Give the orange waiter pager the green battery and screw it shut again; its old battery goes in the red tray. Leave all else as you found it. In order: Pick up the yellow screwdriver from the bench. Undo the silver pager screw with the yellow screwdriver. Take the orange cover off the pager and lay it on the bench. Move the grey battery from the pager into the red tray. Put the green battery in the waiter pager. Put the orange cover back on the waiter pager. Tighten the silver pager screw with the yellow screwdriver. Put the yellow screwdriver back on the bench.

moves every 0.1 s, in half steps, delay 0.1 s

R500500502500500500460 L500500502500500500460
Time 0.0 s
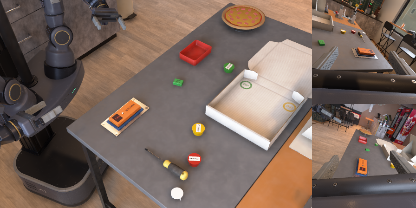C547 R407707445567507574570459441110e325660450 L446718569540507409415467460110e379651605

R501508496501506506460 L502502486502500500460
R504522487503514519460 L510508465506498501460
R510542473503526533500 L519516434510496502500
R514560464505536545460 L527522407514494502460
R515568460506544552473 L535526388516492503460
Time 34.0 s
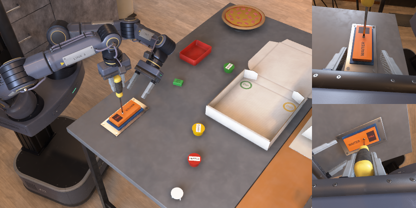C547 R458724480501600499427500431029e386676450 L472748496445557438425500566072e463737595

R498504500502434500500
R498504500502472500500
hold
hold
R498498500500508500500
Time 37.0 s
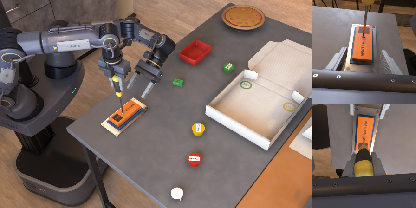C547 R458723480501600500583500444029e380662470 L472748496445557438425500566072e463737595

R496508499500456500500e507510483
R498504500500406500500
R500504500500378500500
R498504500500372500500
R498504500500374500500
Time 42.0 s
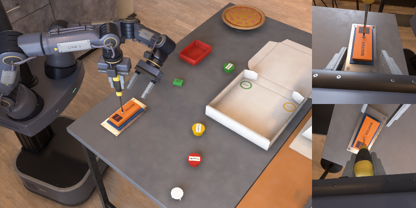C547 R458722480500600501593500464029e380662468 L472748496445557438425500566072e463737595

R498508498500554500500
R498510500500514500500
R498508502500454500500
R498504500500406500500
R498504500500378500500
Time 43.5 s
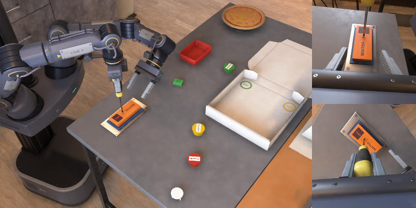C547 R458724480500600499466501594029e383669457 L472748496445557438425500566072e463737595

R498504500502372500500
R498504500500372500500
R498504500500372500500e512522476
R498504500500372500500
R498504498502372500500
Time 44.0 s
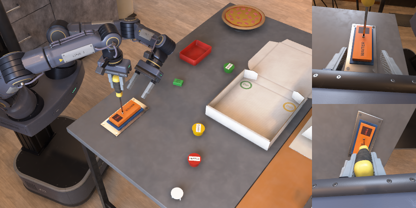C547 R458724480500600499401500512029e385673452 L472748496445557438425500566072e463736595

R498504500502372500500
R498504500500372500500
R498504500500380500500e511526482
R498504500500394500500
R498504500502434500500
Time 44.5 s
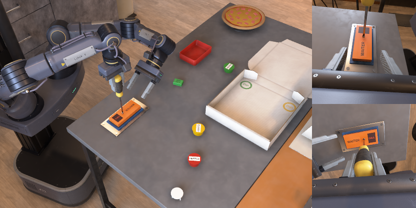C547 R458724480501600499439500420029e387678448 L472748496445557438425500566072e463737595

R498504500
hold
R498504500500498500500
R498502500500500500500
R498498500500508500500
R498492500500526500500
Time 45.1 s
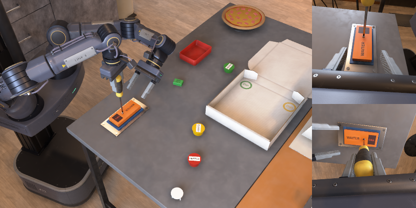C547 R458724480500600499448500415029e388678448 L472748496445557438425500566072e463737595

R498490500500564500500
R498490502500600498500
R498494502500620498500e494484513
R498496500500622500500
R498498500502624500500
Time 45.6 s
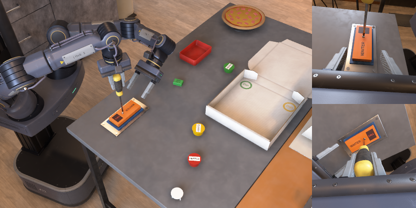C547 R458722480500600499402500481029e386674451 L472748496445557438425500566072e463736595

R498498500500624500500
R496498501500626500500
R498498500500624500500e498490514
R498498500500624500500
R498498500500622500500
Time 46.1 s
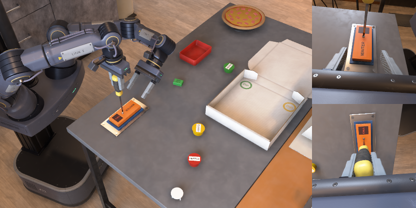C547 R458722480500600500439500579029e384670456 L472748496445557438425500566072e463737595

R498498502500622500500
R498498500500626500500
R498498500500626498500
R498498500500626498500e496490513
R496498499500626500500
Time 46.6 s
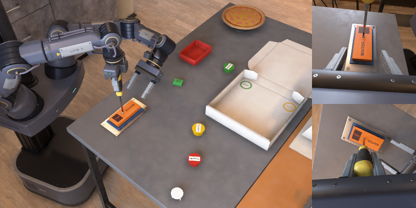C547 R458722480500600500533500594029e382667460 L472748496445557438425500566072e463737595

R498498500502622500500
R498498502500622500500
R498498500500626500500
R498498500500626500500
R498498500500624498500
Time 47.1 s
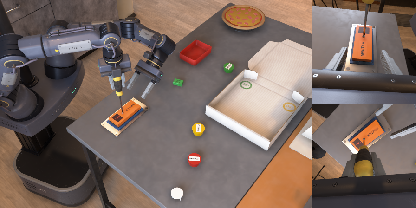C547 R458722480500600501600500503029e381663466 L472748496445557438425500566072e463737595

R496500499500610498500e498494514
R496502499500590500500
R498508500500552500500
R498510502500512500500
R498508500500456500500
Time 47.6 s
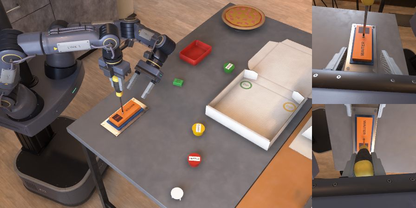C547 R458723480500600500582500443029e380662469 L472748496445557438425500566072e463737595

R498504500500410500500
R498504500500386500500
R498504500500380500500
R498504500500378500500e508516473
R498504500500378500500
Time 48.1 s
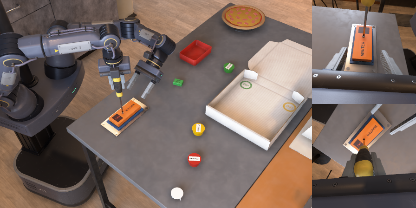C547 R458723480500600500595500532029e381664464 L472748496445557438425500566072e463737595

R498504500500380500500
R498504500500380500500
R498504500500378500500
R498504500500378500500
R498504500500378500500
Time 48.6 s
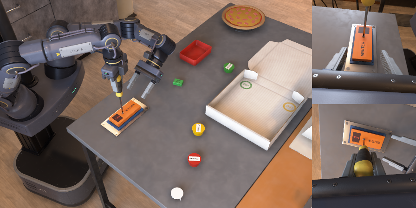C547 R458723480500600500519501598029e383667460 L472748496445557438425500566072e463737595

R498504500500380500500e510520475
R498504500502380500500
R498504500502384500500
R498504500502394500500
R498504500500410500500
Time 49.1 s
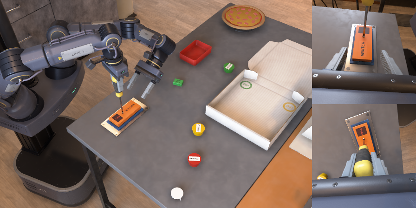C547 R458723480500600499427500569029e384671455 L472748496445557438425500566072e463737595

R498504500500448500500
hold
hold
R498504500502498498500
hold
